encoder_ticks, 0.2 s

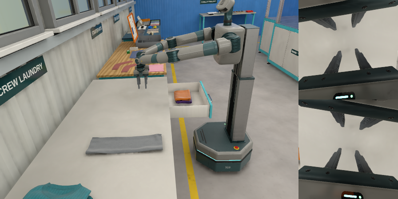R joints 81 6 -95 44 91 -77 -52, 778 -50 862, 0 7 -100, 100 0 0, 52. L joints 83 6 -100 45 95 -75 -51, 778 50 862, 0 -7 -100, -100 0 0, 52. Torso joints 741. Base. Camera 576 1803 1632, 7 -89 -46, -100 -5 -6
2970,2111,970,2548,3079,1172,1461,52,2988,2116,915,2556,3130,1198,1462,52,741,0,0,2048

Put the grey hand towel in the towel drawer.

2969,2109,970,2545,3079,1172,1460,52,2987,2117,916,2556,3130,1198,1461,52,741,1,14,2048
